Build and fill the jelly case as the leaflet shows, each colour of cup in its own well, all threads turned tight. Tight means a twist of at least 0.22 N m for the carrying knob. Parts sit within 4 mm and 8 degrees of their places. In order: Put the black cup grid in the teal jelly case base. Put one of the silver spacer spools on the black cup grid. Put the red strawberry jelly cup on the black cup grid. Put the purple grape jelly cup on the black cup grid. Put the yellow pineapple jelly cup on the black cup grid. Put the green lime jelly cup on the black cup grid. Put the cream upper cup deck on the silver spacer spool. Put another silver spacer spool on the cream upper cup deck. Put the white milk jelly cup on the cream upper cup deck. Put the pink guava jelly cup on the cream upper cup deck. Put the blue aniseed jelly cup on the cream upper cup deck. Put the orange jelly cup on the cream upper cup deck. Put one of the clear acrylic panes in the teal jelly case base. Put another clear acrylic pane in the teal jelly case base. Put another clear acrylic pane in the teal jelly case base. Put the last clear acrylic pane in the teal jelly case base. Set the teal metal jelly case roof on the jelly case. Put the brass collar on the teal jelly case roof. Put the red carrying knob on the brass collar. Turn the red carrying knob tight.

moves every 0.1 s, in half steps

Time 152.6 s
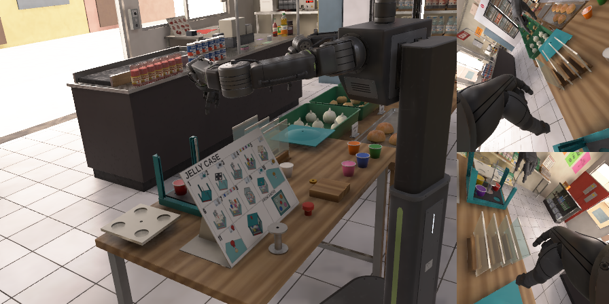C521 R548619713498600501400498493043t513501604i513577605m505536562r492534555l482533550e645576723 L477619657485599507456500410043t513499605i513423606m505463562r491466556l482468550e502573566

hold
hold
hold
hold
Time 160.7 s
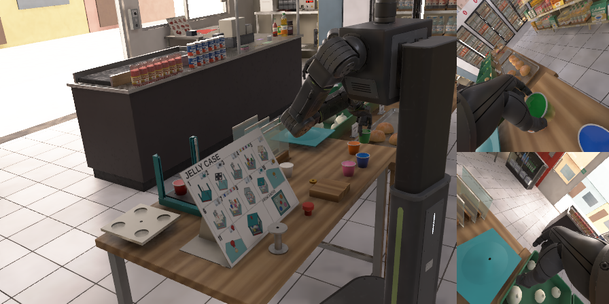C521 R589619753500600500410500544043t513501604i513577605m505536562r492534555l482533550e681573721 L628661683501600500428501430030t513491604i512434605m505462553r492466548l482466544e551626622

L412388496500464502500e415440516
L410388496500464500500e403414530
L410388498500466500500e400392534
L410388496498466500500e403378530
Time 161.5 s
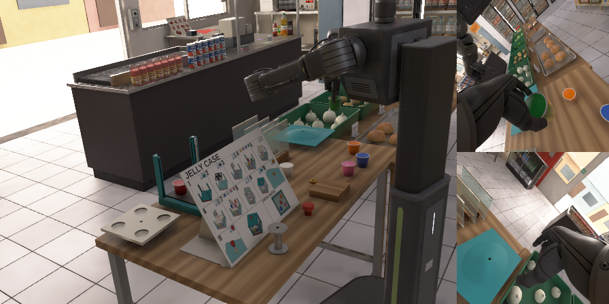C521 R589619753500600500410500544043t513501604i513577605m505536562r492534555l482533550e682573721 L597624683501600500463500407030t513491604i512434605m505462553r492465547l482465543e521590628

L398412490500466500500e434352457
L388434487500466500500e435362433
Re494502502 L377458481498468500500e442396411
L369478476498470500500e445440395
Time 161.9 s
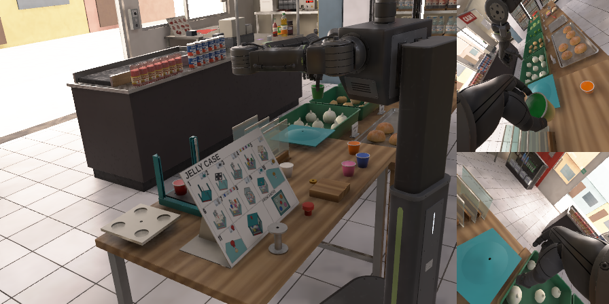C521 R589619753500600500410500544043t513501604i513577605m505536562r492534555l482533550e682573721 L579612681500600500482501402030t513491604i512434605m505462553r492465547l482465543e509567618

L363490474500470500500e453478388
L361496474500472500500e463492388
L361498472500472500500
L363498466500470502500
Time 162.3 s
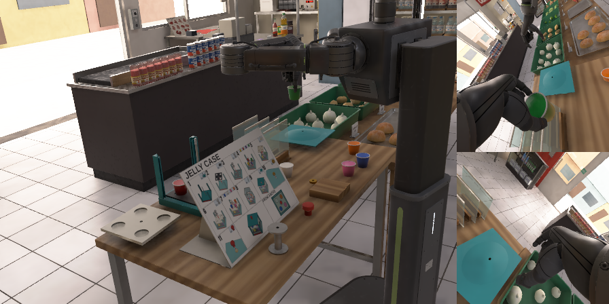C521 R589619753500600500410500544043t513501604i513577605m505536562r492534555l482533550e682573721 L555610677501600500499500400030t513491604i512434605m505462553r492465547l482465543e502564599

L368498456500470502500
L374500442500468502500
L379500431498468500500
L381498423500468500500
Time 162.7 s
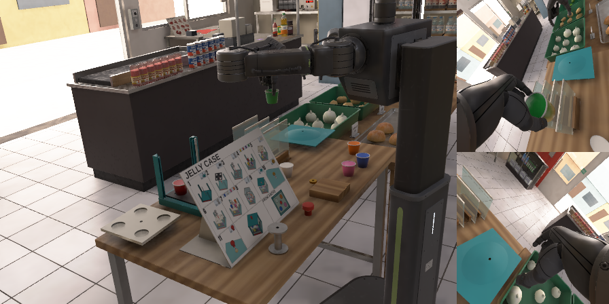C521 R589619753500600500410500544043t513501604i513577605m505536562r492534555l482533550e682573721 L532610669501600500518500402030t513491604i512434605m505462553r492465547l482465543e500565579

L383500421500466502500
L387506423500466502500
L391522429498466502500
L397544437498466500500
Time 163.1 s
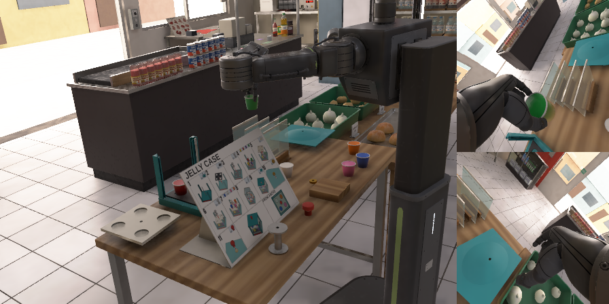C521 R589619753500600500410500544043t513501604i513577605m505536562r492534555l482533550e682573721 L512612656501600501537500407030t513491604i512434605m505462553r492465547l482465543e503567560

L404566448498466500500
L408586456500464502500
L412596462500464502500
L413602464500464502500
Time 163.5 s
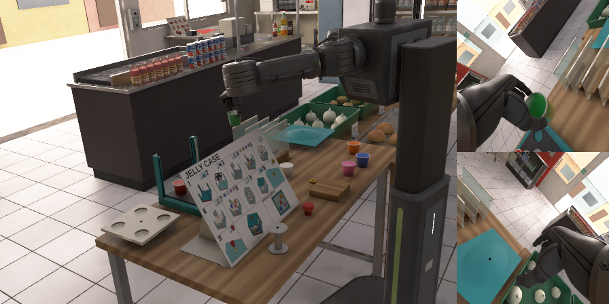C521 R589619753500600500410500544043t513501604i513577605m505536562r492534555l482533550e682573721 L496625648501600500556500417030t513491604i512434605m505462553r492465547l482465543e505570553

L415604466500464502500
L415604466500464502500e495520516
L415604466500464502500e493522526
L415604466500464502500e493528530
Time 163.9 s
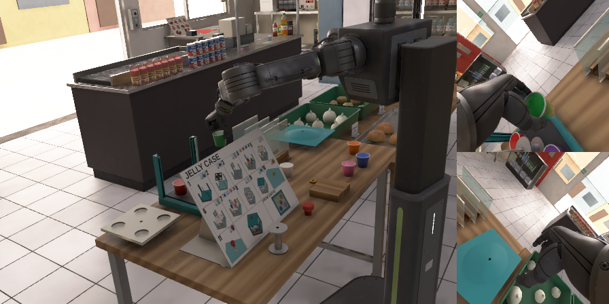C521 R589619753500600500410500544043t513501604i513577605m505536562r492534555l482533550e682573721 L480643642501600500572500431029t513490604i512435605m505462553r492465547l482465543e505573555

L415604466500464502500e492534536
L415604466500464502500e492538544
L421596469500466502500e492538548
L431584473500470502500
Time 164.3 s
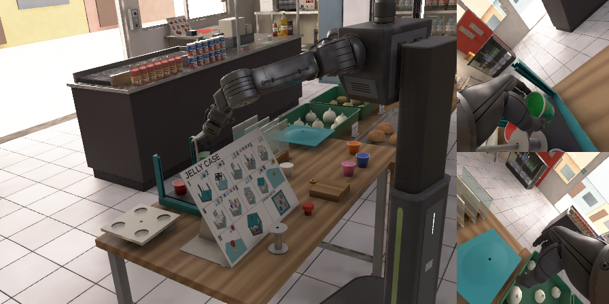C521 R589619753500600500410500544043t513501604i513577605m505536562r492534555l482533550e682573721 L465661636501600500585499448029t513490604i512435605m505462553r492465547l482465543e504579561

L451560482500478502500
L474534491
L492512498
hold
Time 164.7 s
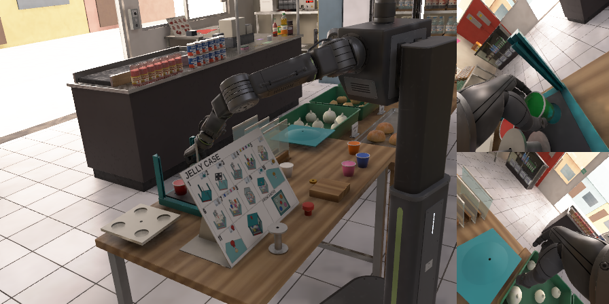C521 R589619753500600500410500544043t513501604i513577605m505536562r492534555l482533550e682573721 L458669634500600500590500456029t513490604i512435605m505462553r492465547l482465543e504583565

hold
hold
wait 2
L504496500
L504496502
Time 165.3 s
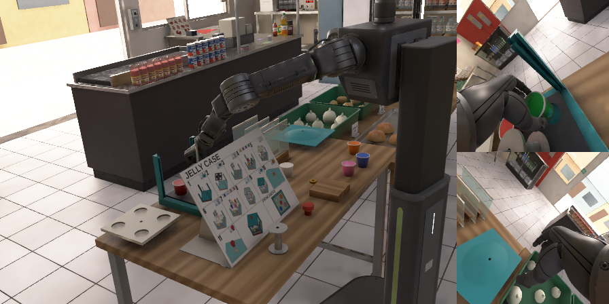C521 R589619753500600500410500544043t513501604i513577605m505536562r492534555l482533550e682573721 L459670634500600500590500456029t513490604i512435605m505462553r492465547l482465543e504583565

hold
hold
hold
L504504500
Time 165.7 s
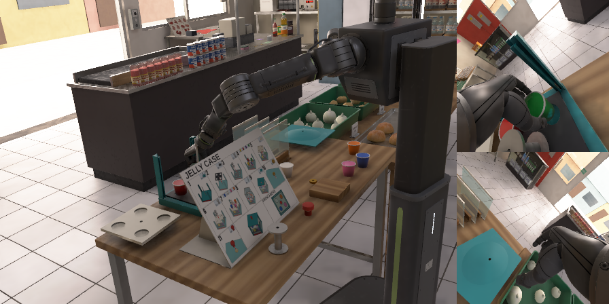C521 R589619753500600500410500544043t513501604i513577605m505536562r492534555l482533550e682573721 L459669634500600500590500456029t513490604i512435605m505462553r492465547l482465543e504583565

L504510500
L504516500502500502500
L504518500
L504518498
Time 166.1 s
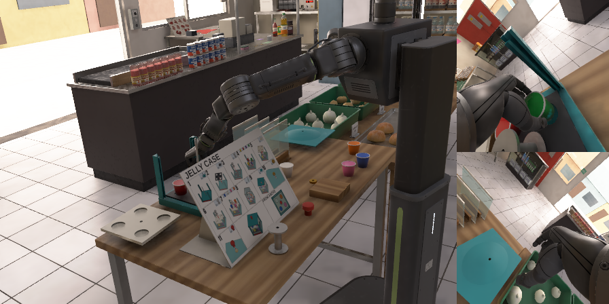C521 R589619753500600500410500544043t513501604i513577605m505536562r492534555l482533550e682573721 L459672635499600501590501456029t513490604i512435605m505462553r492465547l482465543e504585566

L502516498
L502512500
L502510500
hold
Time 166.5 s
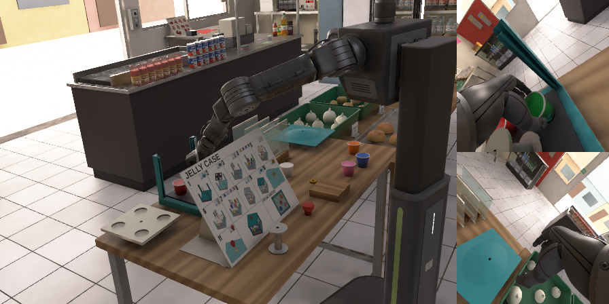C521 R589619753500600500410500544043t513501604i513577605m505536562r492534555l482533550e682573721 L459675635499600501590501456029t513490604i512435605m505462553r492465547l482465543e504586567

hold
hold
hold
Lt500495500i501504500
L502496498t500501500i500501500
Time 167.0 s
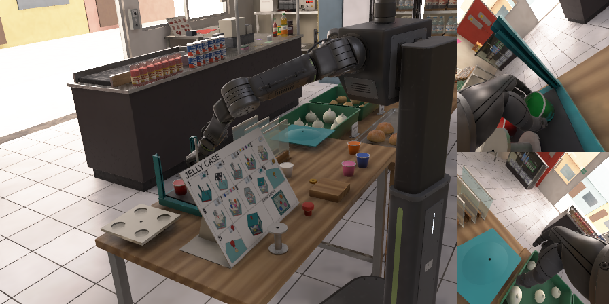C521 R589619753500600500410500544043t513501604i513577605m505536562r492534555l482533550e682573721 L459675635499600501590501456030t513491604i512434606m505462553r492465547l482465543e504586567

L502494498i500499500
L502492498t500502500i500498500
L502480500t500502500i500498500
L502464500t500503500i500497500
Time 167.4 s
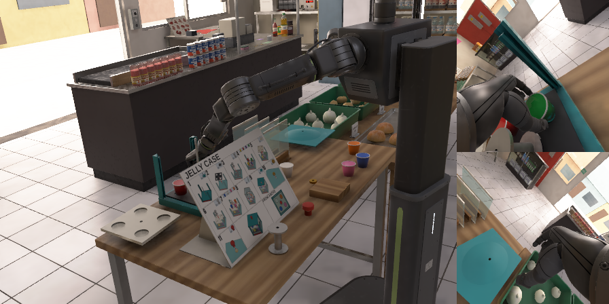C521 R589619753500600500410500544043t513501604i513577605m505536562r492534555l482533550e682573721 L459673635499600501590501456034t513494604i512432606m505462553r492465547l482465543e504586567

L502438500t500508500i500491500m500501504r500501503l500500502
L502412498t500509500m500500505l500501503
L502390498t500504500m500500505r500501506l500502505
L502376498t500499500m500500505
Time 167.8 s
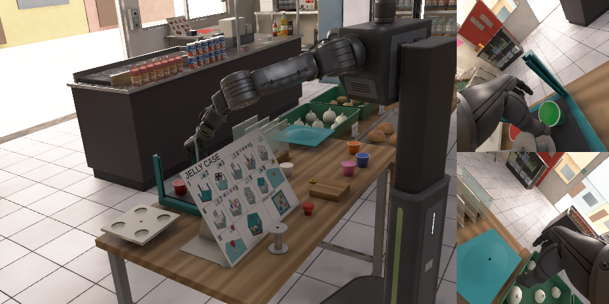C521 R589619753500600500410500544043t513501604i513577605m505536562r492534555l482533550e682573721 L459658635499600501590502456045t512501604i512423606m505463558r492466552l482467547e504580561

L502368498m500501504l500500502
L502364498m500501503r500500502l501500502e505454466
L502364498m500500502r500500502e505456472
L502368498
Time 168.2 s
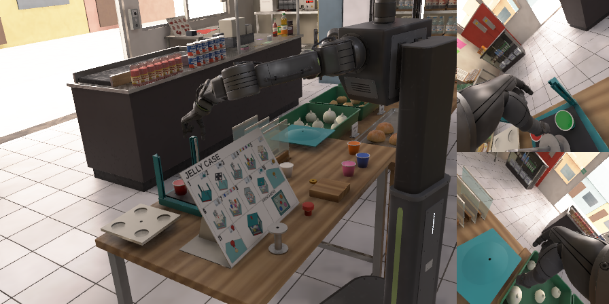C521 R589619753500600500410500544043t513501604i513577605m505536562r492534555l482533550e682573721 L459635635499600501590502456043t513499604i512423606m505463562r492466555l482467549e505572555

L502382498l500500501
L502402500
L502436498
hold
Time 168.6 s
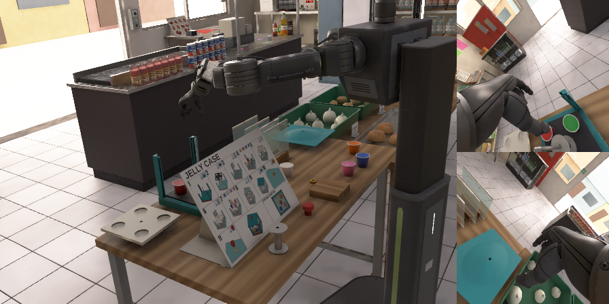C521 R589619753500600500410500544043t513501604i513577605m505536562r492534555l482533550e682573721 L459620634499600501590501456043t513499604i512423606m505463562r492466555l482467550e506568552

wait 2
L502498500
hold
B498501501
B490504505
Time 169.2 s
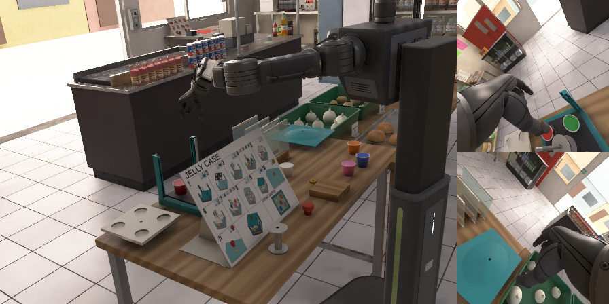C521 R589619753500600500410500544043t513501604i513577605m505536562r492534555l482533550e682573720 L459619634499600501590501456043t513499604i512423606m505463562r492466555l482467550e506568551

B480507510
B469511515
B459514520
B451517524
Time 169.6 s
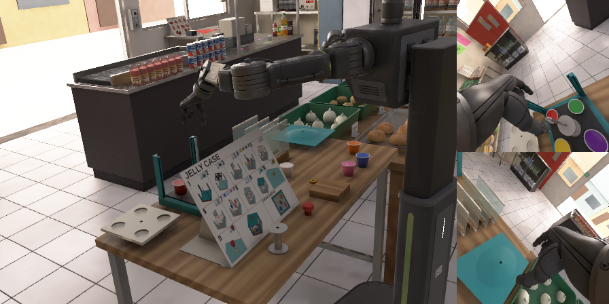C521 R587619739500600500408500540043t513501604i513577605m505536562r492534555l482533550e682573710 L463619615499600500592501460043t513499604i512423606m505463562r492466555l482467550e513568533

B446519527
B441521528
B438521530
B438521531
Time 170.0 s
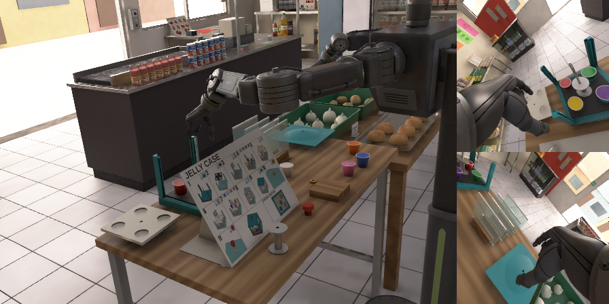C521 R585619709500600500405500532043t513501604i513577605m505536562r492534555l482533550e681573689 L471619575499600501595501468043t513499604i512423606m505463562r492466555l482467550e528568499

B439521530
B442520528
B447518526
B455516523
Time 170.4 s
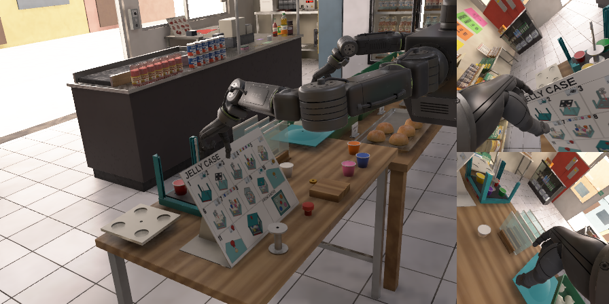C521 R585619679500600500403500524043t513501604i513577605m505536562r492534555l482533550e682573669 L484619536499600501597501476043t513499604i512423606m505463562r492466555l482467550e547568466

B463513518
B472510514
B482507509
hold
